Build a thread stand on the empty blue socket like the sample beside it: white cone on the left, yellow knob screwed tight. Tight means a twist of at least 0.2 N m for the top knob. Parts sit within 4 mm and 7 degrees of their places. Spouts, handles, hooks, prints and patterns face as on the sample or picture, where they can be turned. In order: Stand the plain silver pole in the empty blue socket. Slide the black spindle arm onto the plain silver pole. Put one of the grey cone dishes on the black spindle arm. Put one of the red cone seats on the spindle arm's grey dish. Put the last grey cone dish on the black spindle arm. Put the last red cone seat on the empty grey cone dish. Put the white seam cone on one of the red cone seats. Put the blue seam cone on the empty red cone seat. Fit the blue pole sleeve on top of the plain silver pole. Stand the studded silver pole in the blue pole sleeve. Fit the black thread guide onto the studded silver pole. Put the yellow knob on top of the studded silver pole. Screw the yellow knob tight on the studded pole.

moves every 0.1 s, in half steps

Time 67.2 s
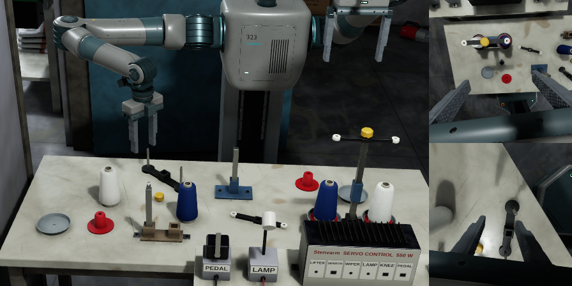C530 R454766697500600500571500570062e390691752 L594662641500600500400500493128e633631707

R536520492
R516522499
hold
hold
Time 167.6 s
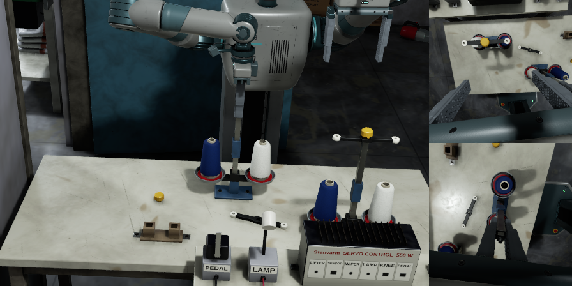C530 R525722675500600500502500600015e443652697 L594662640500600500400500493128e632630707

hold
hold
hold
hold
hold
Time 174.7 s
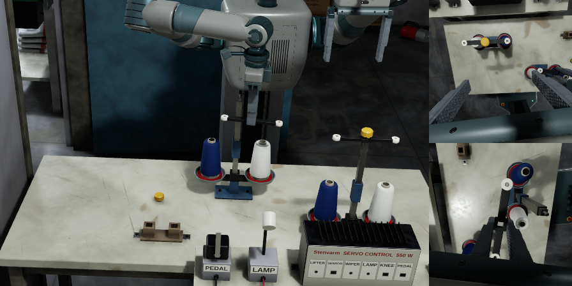C530 R533718658500600499517501599025e455651692 L594662640500600500400500493128e632630707

R471384564501486501500e472448544
R470396568501486501500e471454542
R468416569500484500500e467464541
R470452565500486500500e466482531
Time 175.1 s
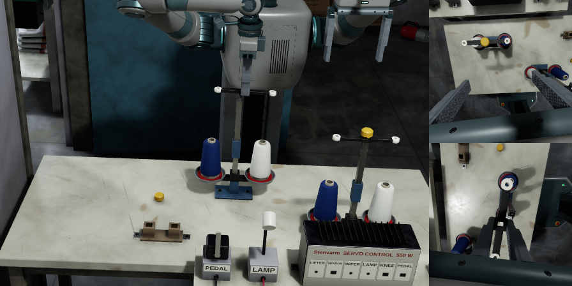C530 R527699670500600499508501600025e449642699 L594662641500600500400500493128e632630707

R475486555501488499500e468498521
R484518536503492500500
R493532519
R500528506
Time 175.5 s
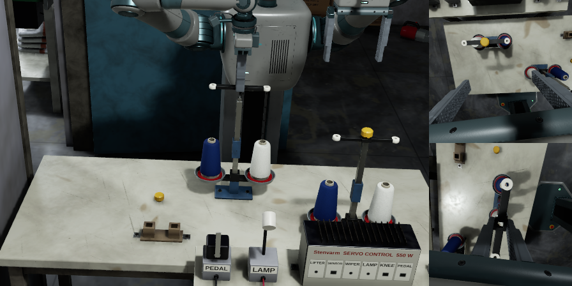C530 R524701676500600500503500600025e444643702 L594662641500600500400500493128e632631707

hold
hold
hold
hold
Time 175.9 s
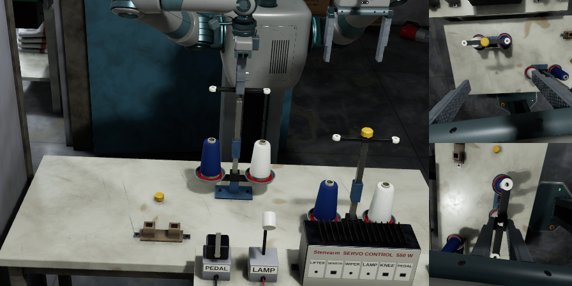C530 R525703676500600500503500600025e444644702 L594662641500600500400500493128e632631707

R500500503
R501500501
R503502500
R503506500
R503510500
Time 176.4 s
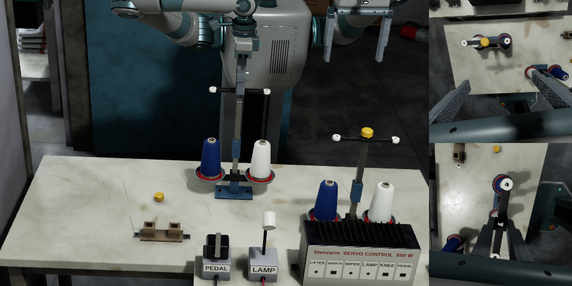C530 R525703675500600500503500600025e444644701 L594662640500600500400500493128e632631707

R501512501
R501512501
R500512503
R500512503
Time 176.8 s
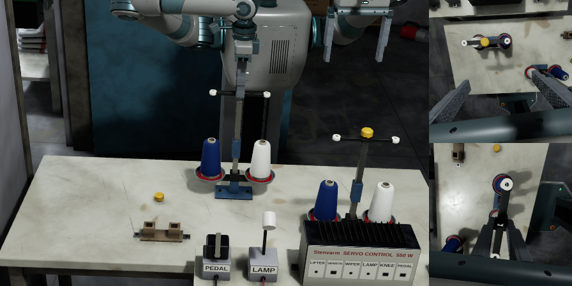C530 R525706675500600500503500600025e444645701 L594662640500600500400500493128e632631707

R500512503
R501510501
R501510501
R501512501
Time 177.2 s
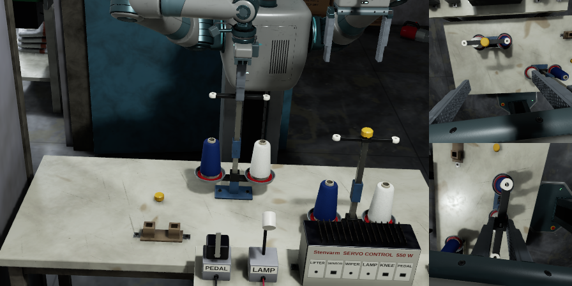C530 R525708675500600500503500600025e444646700 L594662640500600500400500493128e632631707

R500512503
R500512503
R500510503
hold
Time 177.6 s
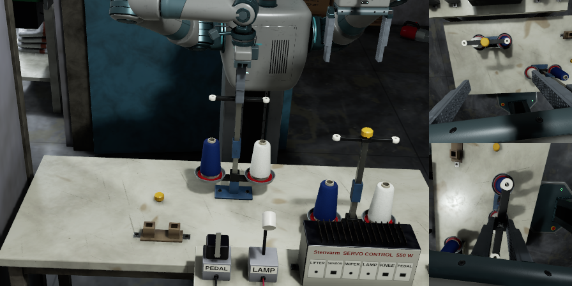C530 R525710675500600500503500600025e443647700 L594662640500600500400500493128e632631707

R501498501
hold
hold
hold
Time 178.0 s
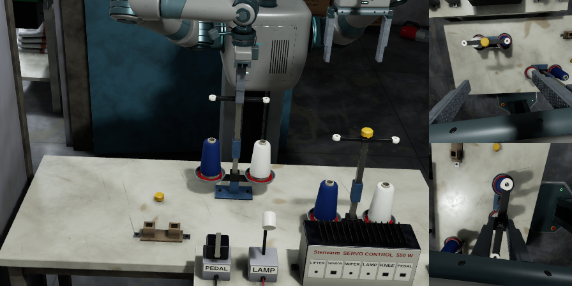C530 R525710675500600500503500600025e444647700 L594662640500600500400500493128e632631707

hold
hold
R501498504500500500521
hold
